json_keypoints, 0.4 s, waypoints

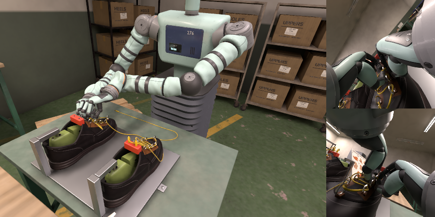R 576 -147 100, 59 64 -50, 64 1 77, 0, tips 15 32 90, 16 45 91, 6 37 56. L 571 -130 103, 56 7 -83, -83 -4 -56, 1, tips 15 -30 90, 16 -49 91, 6 -37 59. Base. Camera 927 361 491, -76 -41 -50, -50 86 6
{"right": {"points": [506.0, -223.1, 160.6, 569.9, -147.0, 92.6, 582.8, -146.7, 107.9], "thumb": [14.8, 32.0, 89.8], "index": [15.8, 44.8, 91.3], "middle": [5.8, 36.6, 55.8]}, "left": {"points": [504.5, -138.5, 202.5, 562.7, -130.4, 97.4, 579.8, -129.5, 108.9], "thumb": [14.9, -29.6, 89.7], "index": [16.2, -48.9, 91.1], "middle": [5.7, -36.7, 59.3]}, "base": [0.0, 0.0, 0.000]}

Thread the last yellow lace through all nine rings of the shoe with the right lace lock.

{"right": {"points": [505.4, -229.1, 161.6, 570.8, -156.1, 91.6, 583.8, -155.7, 107.1], "thumb": [14.9, 34.9, 88.8], "index": [15.8, 41.9, 90.3], "middle": [5.8, 37.5, 54.6]}, "left": {"points": [501.8, -136.6, 215.2, 555.1, -132.4, 107.0, 577.3, -131.2, 121.2], "thumb": [14.6, -25.3, 90.7], "index": [14.9, -52.6, 91.5], "middle": [5.7, -36.4, 61.7]}}
